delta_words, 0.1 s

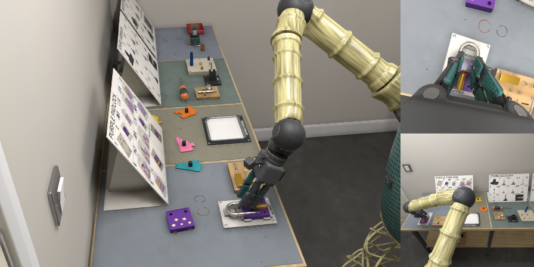R 131 868 954, -42 91 -5, -12 0 99, 23. Base. Camera 930, 0 56 83, 100 1 0

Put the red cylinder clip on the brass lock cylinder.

R down 3 tipaway 0 close 8 B500500500
